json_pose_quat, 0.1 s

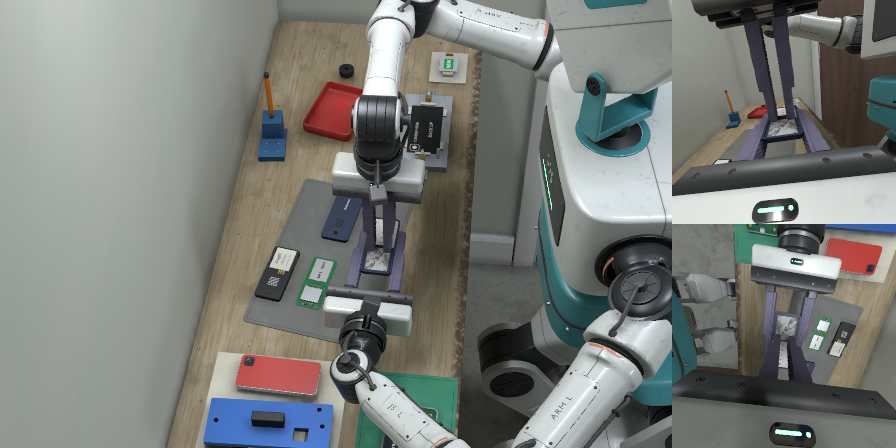R 394 4 138, 0 0 -100, 98 -17 0, 13. L 389 -21 113, -18 -98 0, -98 18 0, 47. Base. Camera 414 1107 1428, 3 -66 -75, -100 0 -4
{"right": {"position": [0.394, 0.004, 0.138], "rotation": [0.002, -0.766, -0.643, 0.001], "gripper": 0.013}, "left": {"position": [0.389, -0.021, 0.113], "rotation": [0.542, 0.454, -0.543, 0.454], "gripper": 0.047}, "base": [0.000, 0.000, 0.000]}

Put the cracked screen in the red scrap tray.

{"right": {"position": [0.394, 0.004, 0.141], "gripper": 0.010}, "left": {"position": [0.390, -0.021, 0.113], "rotation": [0.541, 0.454, -0.542, 0.454], "gripper": 0.037}}
